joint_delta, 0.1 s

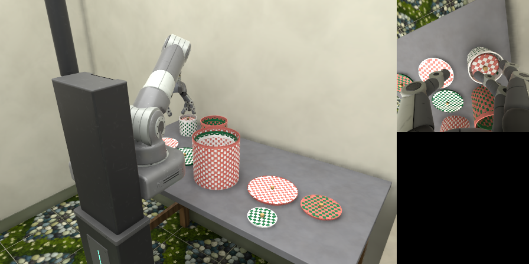R joints -21 58 30 59 -49 82 49, 635 419 146, -2 1 -100, 92 -40 -2, 55, tips 0 -42 175, 30 89 178, 0 36 178, -30 89 178. Torso joints 774. Base. Camera -487 -698 718, 69 60 -41, 64 -77 -3

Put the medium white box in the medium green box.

R499504499502501493504501t500500501i500499500m500500500r500500500 B500500500
